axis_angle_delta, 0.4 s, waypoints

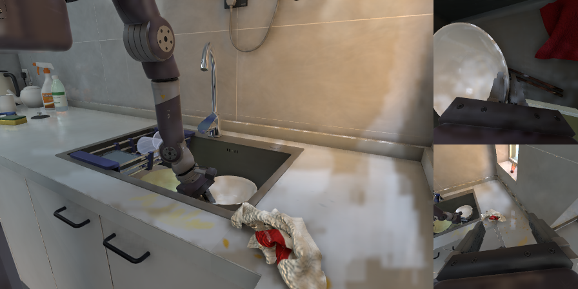R 399 40 1150, 33 80 -50, 94 -32 10, 94. L 128 526 669, 37 25 -89, -20 -92 -34, 14. Camera 490 -2 1097, -51 80 -33, 84 54 -1

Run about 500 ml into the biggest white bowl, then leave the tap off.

right position: 0.0 0.0 0.0; rotation: 0.97 -0.20 -0.13 0.1
left position: 0.0 0.0 -0.1; rotation: 1.00 0.08 -0.04 0.4; gripper: 3.2
